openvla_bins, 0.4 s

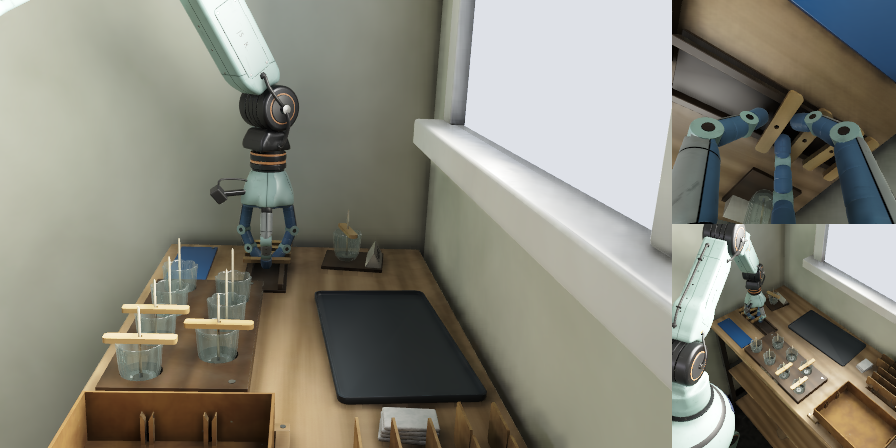R -118 53 1192, -4 96 26, -6 -26 96, 24, tips 0 -27 147, 14 9 146, -15 7 147. Base. Camera 390, 4 -96 -26

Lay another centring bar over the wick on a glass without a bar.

128 128 128 128 128 128 30 128 133 128 124 125 127 134 127 127 128 128 128
